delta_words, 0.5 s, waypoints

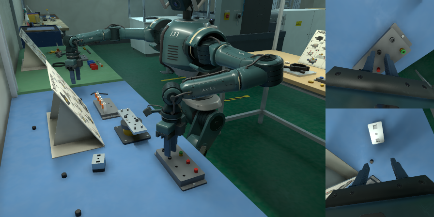R -478 449 1357, 0 100 -1, 9 1 100, 58. L 29 495 738, -1 100 0, 56 0 83, 26. Base. Camera 556, 0 42 91, 100 -1 0

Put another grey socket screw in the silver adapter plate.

R right 0 L left 2 down 17 tipaway 0 B500500500
